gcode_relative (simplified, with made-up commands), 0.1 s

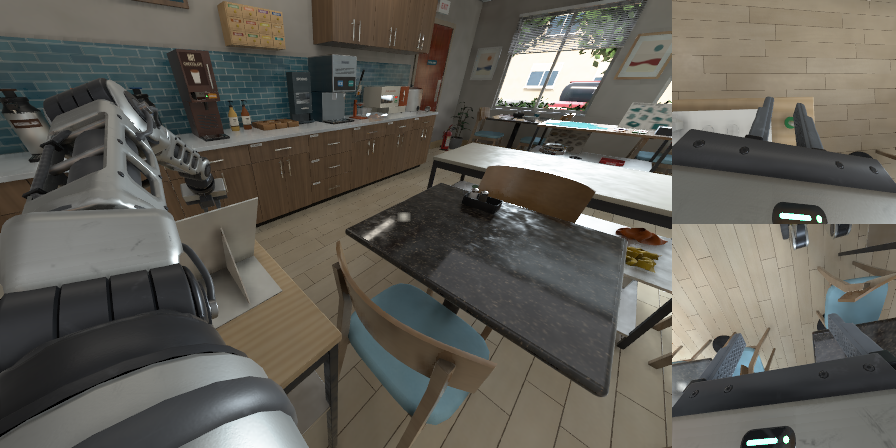R 312 -256 445, 0 0 -100, 0 100 0, 110. L 238 840 122, 14 54 -83, 97 -26 0, 28. Base. Head 48 32. Camera 101 66 480, 57 63 -54, 74 -67 0

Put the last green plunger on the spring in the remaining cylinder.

T2 G91 G1 X4.8 Y-5.2 Z-1.1
M100 (base) -0.3 0.0 0.0
